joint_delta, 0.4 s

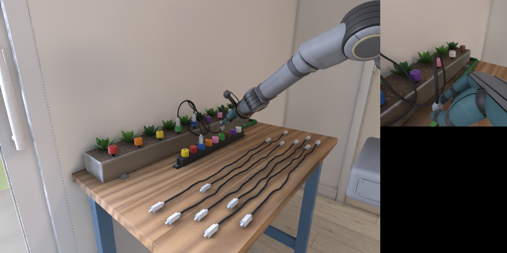R joints -60 56 -54 103 -43 10 166, 614 58 98, 68 18 -71, 25 -97 0, 2, tips 12 30 104, 15 51 106, 6 38 52. Torso joints 545. Base. Camera 128 773 354, 65 -70 -30, -73 -68 -1

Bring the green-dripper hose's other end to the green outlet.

R502519499492514493499498t502511496i500490496m500500500 B500500500
